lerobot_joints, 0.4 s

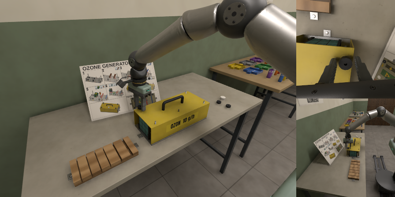R joints -15 53 5 69 -5 58 99, 662 196 119, 0 0 -100, 98 19 0, 38. Torso joints 575. Base. Camera 129 468 511, 74 -44 -51, -52 -85 -1
{"j1.pos": -14.8, "j2.pos": 53.3, "j3.pos": 4.9, "j4.pos": 68.9, "j5.pos": -4.7, "j6.pos": 58.0, "j7.pos": 99.1, "grip.pos": 35, "t1.pos": 574.5, "forward.pos": 0.0, "left.pos": 0.0, "turn_left.pos": 0.0}

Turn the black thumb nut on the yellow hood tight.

{"j1.pos": -8.0, "j2.pos": 54.3, "j3.pos": 17.4, "j4.pos": 69.0, "j5.pos": -16.6, "j6.pos": 59.0, "j7.pos": 54.1, "grip.pos": 35, "t1.pos": 573.8, "forward.pos": 0.0, "left.pos": -0.1, "turn_left.pos": 0.0}
